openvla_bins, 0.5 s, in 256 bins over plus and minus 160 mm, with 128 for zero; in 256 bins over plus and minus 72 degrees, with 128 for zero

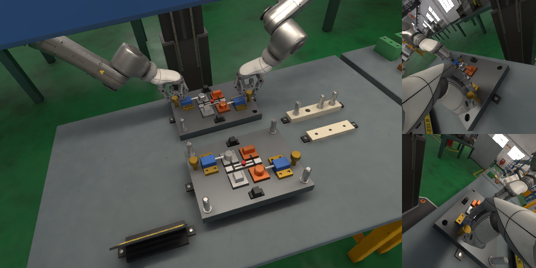R -97 -134 898, 11 66 74, 92 -35 17, 16, tips 16 34 134, 26 67 135, 6 64 134, -11 45 61. L 175 -154 872, 12 66 74, 98 5 -21, 15, tips 16 -34 133, 26 -65 135, 7 -67 135, -11 -46 60. Base. Camera 643, -11 -66 -74

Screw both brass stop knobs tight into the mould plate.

128 128 128 140 196 204 1 128 129 127 128 128 128 128 128 128 128 128 128 128 127 129 141 195 204 1 128 130 128 128 128 128 128 127 128 128 128 128 128 128 128
